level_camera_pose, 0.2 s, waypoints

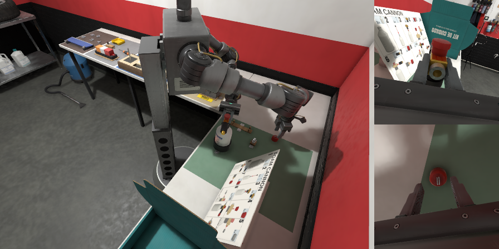R 536 845 711, 1 100 0, -6 0 -100, 50. L 197 685 670, -32 0 -95, -95 0 32, 26. Base. Camera 907, -1 73 68, 100 1 0
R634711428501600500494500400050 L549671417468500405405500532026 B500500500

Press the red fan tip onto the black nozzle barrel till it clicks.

R634717427 L549671418468500405405500532000
